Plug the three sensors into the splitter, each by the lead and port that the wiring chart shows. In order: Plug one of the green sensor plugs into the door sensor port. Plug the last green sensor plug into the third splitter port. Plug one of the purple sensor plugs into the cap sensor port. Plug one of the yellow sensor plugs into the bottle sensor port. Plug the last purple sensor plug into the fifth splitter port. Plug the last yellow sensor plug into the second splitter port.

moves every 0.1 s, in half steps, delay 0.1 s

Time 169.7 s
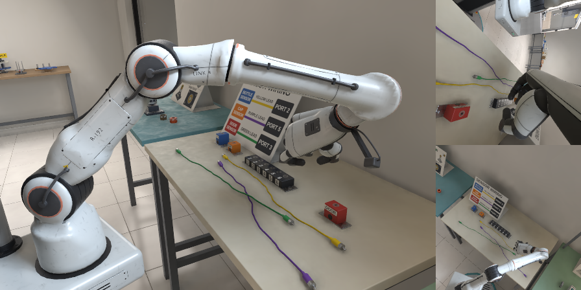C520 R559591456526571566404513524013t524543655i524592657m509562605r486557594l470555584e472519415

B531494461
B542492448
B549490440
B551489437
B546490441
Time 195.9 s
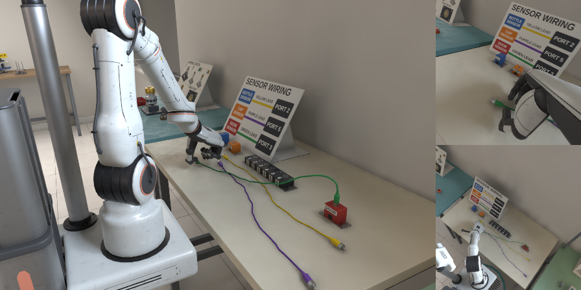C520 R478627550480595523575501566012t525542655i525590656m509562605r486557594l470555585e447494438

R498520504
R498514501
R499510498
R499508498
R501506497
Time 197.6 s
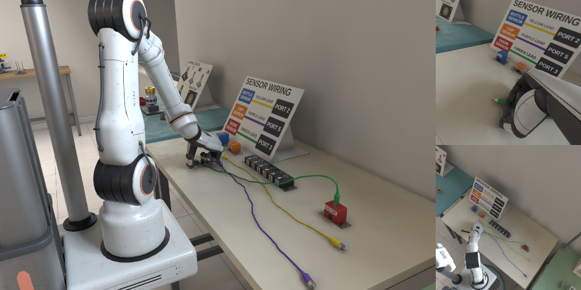C520 R477632551480595523575500566002t526548654i526582656m509561605r486557594l470555585e449495444

Rt498503501i500496501
Ri500496501
Rt499503501i500496501
Rt499499501i499500500
Rt500509496i501492495m500500498r499501498l500500498
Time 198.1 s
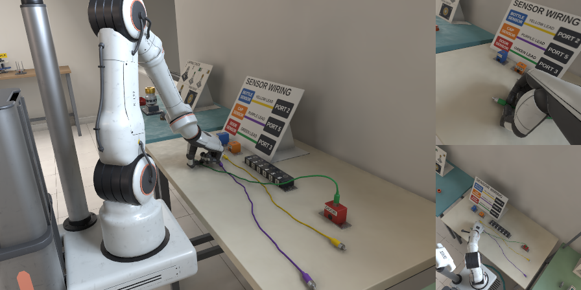C520 R477632551480595523576500566000t525551654i527576657m509561605r486557594l470555585e449495444

Rt502519491i504483489m500500496r500500496l501500496
Rt503526486i506476484m500500495r500500496l501501496
Rt503523489i505479487m500500495r500500496l501501496
Rt502522489m500500496r500500496l501501496
Rt502523489i504479487m500500496r500500496
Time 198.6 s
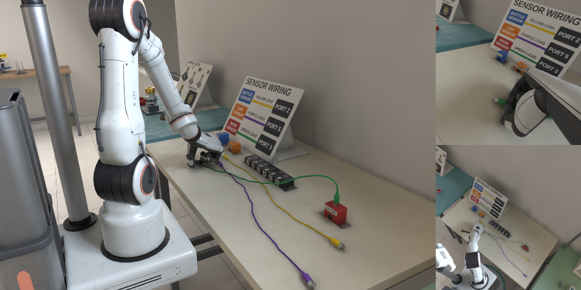C520 R477632551480595523575500566000t526554652i527573655m509562599r486557589l470556580e449495444

Rt503524488i505478486m500500496r500501496l500501497
Rt503524487i505477485m500500496r500501496l500501497
Rt503525486i505477484m500500496r499501496l500501497
R499502498
R499496498m500501497r499502498l500501498
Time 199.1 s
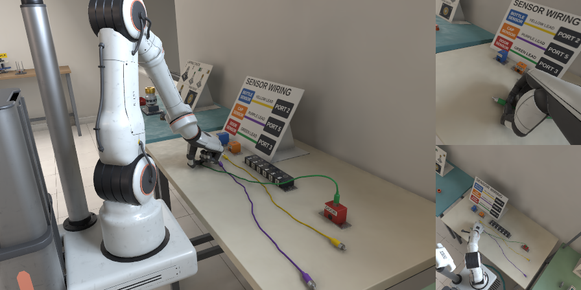C520 R477632551480595523575500566000t526554653i527573655m509562593r486558583l470558575e449495444

R499486498
R500474500t503524487i505478485m500502498r500502498
R503466498501500494500t502520490i504481488m500501497r500501497l500501498
R507464495501498487500t501516492i503484491m500501496r500501497l500501497
R512460492501496477500t501512495i503488494m500501497r500502497
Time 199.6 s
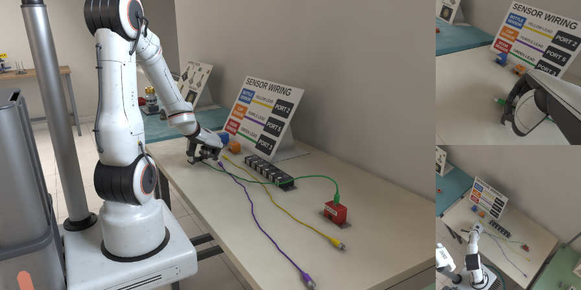C520 R478628551481595523576499565000t525555654i527573656m509564589r486560580l469559572e447494440

R519452492501494470500m500501500r499502499l500501500
R529446490499496467500m500500502r499501501l500500501
R540442487496496466500t501509496i493495496m500499504r500500503l501499503
R545450484492496467500t501506498i493497498m500498506r500498504l502498504
R551454482489496464500t502504499i494497499m500498507r500498506l502497505
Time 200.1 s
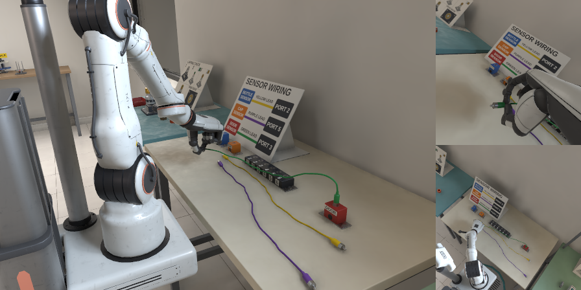C520 R485615549506597523570480569000t523555654i533572656m509564588r485561579l468560572e444494429

R555460481488496465500i499496498m500499507r500498506l501498505
R557466480484498467500i500495497m500500506r500499505l501498505
R558472479483498468500m500500504r500499504
R558476479480498468500m500500503l501500502
R558480479478500469500
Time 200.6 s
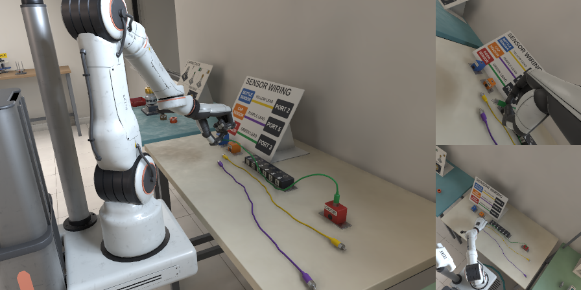C520 R502604543536593511558469575000t522554655i527573657m509562598r486558588l470556579e443494426

R558482479477500470500
R558484479477500470500t502507497i501494497
R558488479475500471500
R557490480475500474500t502508496i501493496r500500499
R554494482475502474500
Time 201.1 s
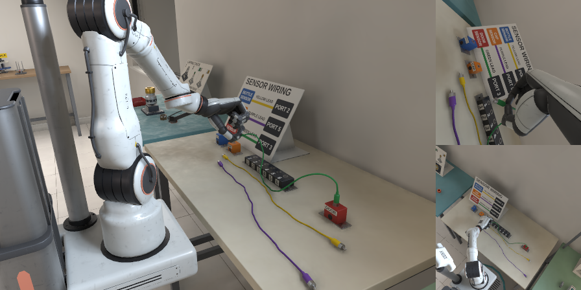C520 R519599537560580492549471582000t523554655i527573657m509562600r486558589l470556580e445494431

R552496484475502474500t503509496i502492495m500500499l500500499
R549502483473500475500
R546506483471500476500t503510495i502491494r500500499
R543512485470500474500
R537518487471500476500t502511495i501489494m500500499l501500499
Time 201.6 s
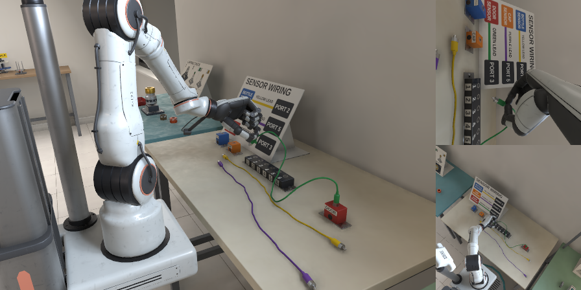C520 R534598532576560474544482588000t523554655i527573657m509562599r486558588l469556579e448494441

R531524488471500479500
R523526491473498482500t503512494i503488493m500500499r500501499
R514528493478498486500t503513493i503488492m500501498r500501498l500501499
R508522494486500490500t502514493i501487492
R502508496494500495500i495489493m500501497r500501497l500501498
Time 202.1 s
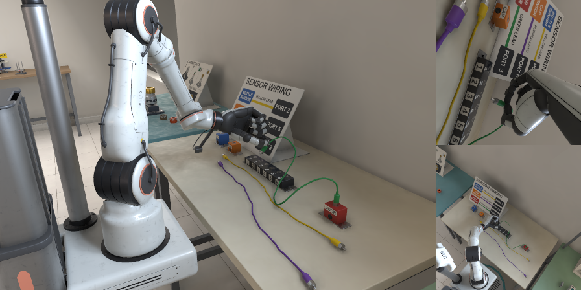C520 R542604529585537462541498591000t524554656i534571657m509562597r486559586l470557578e453498456

R501500497t504515492i498488492m500500497r499501497l500501497
Rt505514493m500500496r499501496l501501497
Rm500501496r500501497l500501497
Rm500501497r500501497
Rm500501498r500501498
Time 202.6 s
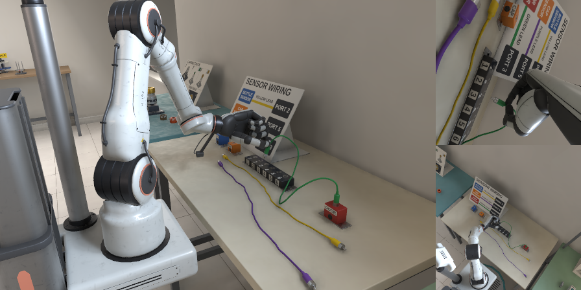C520 R543605529586534461541500591000t520555655i527572657m510563592r486560582l469559574e454499458

R498498497
hold
hold
hold
hold
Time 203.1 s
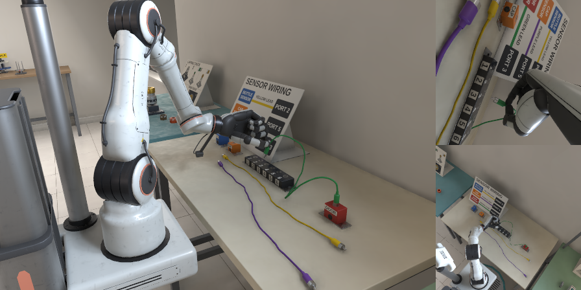C520 R542605529586534461541500591000t520555655i527572657m510564590r486561580l469559573e454499458

hold
hold
hold
hold
R510508500
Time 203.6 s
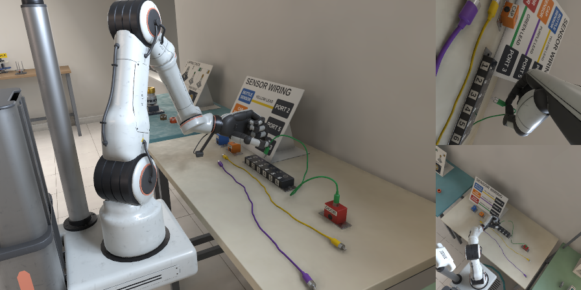C520 R542605529586534461541500591000t520555655i527572657m510564590r486561580l469559573e454499458

R518518505
R515522504
R506518501
R501510497m500500499r500501499l501501499
hold
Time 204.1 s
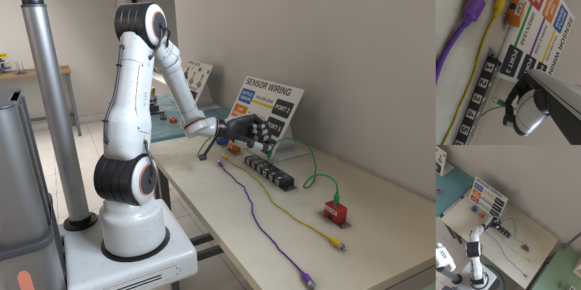C520 R545609530586534461541500591000t520555655i527572657m510564590r486561580l469559573e456501463

hold
hold
hold
hold
R502502499
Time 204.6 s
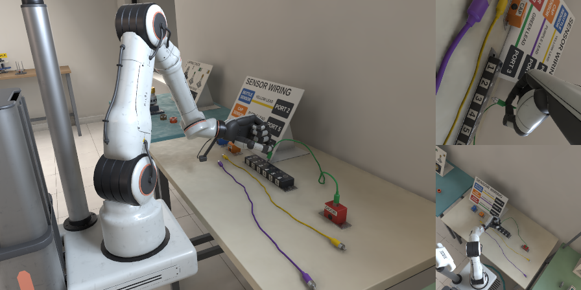C520 R545610530586534461541500591000t520555655i527572657m510564589r486561579l469560572e456501463

R502504499
R501508497
R499508498
R499508498
R499506498
